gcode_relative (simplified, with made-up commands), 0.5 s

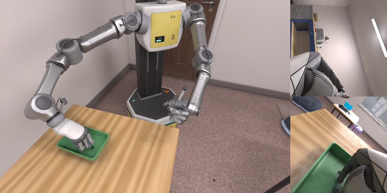R 590 -639 709, 6 -1 -100, 68 74 3, 5, tips 17 35 122, 18 66 124, 7 47 80, -11 43 71. L 700 -312 904, 6 -79 62, -100 -7 0, 0, tips 17 -40 134, 17 -62 135, 7 -49 68, -11 -47 60. Camera 1016 -536 1273, -70 30 -64, 40 92 -1

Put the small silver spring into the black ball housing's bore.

T1 G91 G1 X-0.2 Y0.2 Z-3.4 A0.0 B0.0 C0.0 S2.7
T1 M100 (thumb) 0.7 2.1 0.0
T1 M100 (index) 0.4 -3.4 0.0
T2 M100 (thumb) -1.0 0.0 -0.1
